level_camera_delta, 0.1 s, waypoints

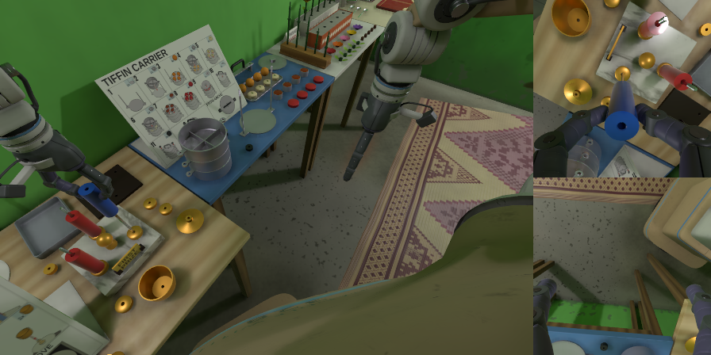R 205 394 356, 0 100 -1, -53 -1 -85, 126, tips 0 -74 146, 0 74 147. L -338 397 250, 1 100 -1, -100 1 3, 21, tips 0 19 145, 0 -19 146. Base. Camera 624, 0 81 59, 100 0 0

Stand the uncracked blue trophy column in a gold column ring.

R499500500i500500500 L499559500500500501485t500483493i500525489 B500500499
